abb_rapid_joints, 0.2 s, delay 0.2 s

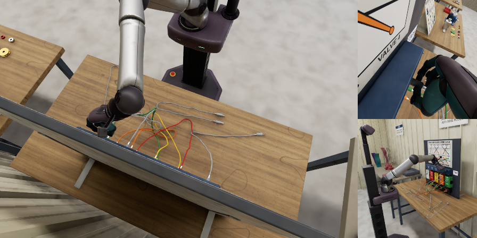R joints 22 57 57 59 94 -85 -57, 733 -78 296, 31 1 -95, 2 -100 -1, 2, tips 17 34 106, 20 58 108, 7 45 63, -10 43 56, -22 41 51. Torso joints 700. Base. Camera 836 254 998, -34 -14 -93, -39 92 0
MoveAbsJ [22.0,56.9,57.1,58.8,94.5,-85.5,-57.1], vmax, fine, tool0;
g_MoveTo 1.9;
Set_thumb [16.5,34.4,105.8];
Set_index [19.5,57.9,108.2];
Set_middle [6.8,44.6,62.7];
Set_ring [-10.2,43.3,55.8];
Set_little [-21.7,41.3,51.3];
Set_torso [700.2];
Set_base [0.0,0.0,0.0];

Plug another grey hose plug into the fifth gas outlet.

MoveAbsJ [22.1,56.8,57.1,58.8,94.5,-85.5,-57.1], vmax, fine, tool0;
g_MoveTo 14.4;
Set_thumb [16.3,24.9,106.3];
Set_index [17.4,68.0,107.7];
Set_middle [6.8,43.6,67.2];
Set_ring [-10.2,42.8,58.8];
Set_little [-21.7,40.3,54.3];
Set_base [-0.2,0.0,0.0];
